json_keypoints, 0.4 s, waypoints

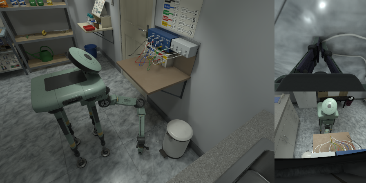R 439 -341 17, 0 0 -100, 73 69 0, 3. Base. Camera -9 -960 1495, 41 66 -63, 86 -51 2
{"arm": {"points": [439.1, -341.3, 136.8, 430.7, -349.2, 16.8, 447.5, -333.4, 16.8]}, "base": [0.0, 0.0, 0.000]}

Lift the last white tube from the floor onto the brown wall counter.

{"arm": {"points": [353.8, -393.9, 242.8, 347.7, -401.7, 122.7, 360.4, -386.1, 122.8]}, "base": [0.1, 0.0, 0.000]}
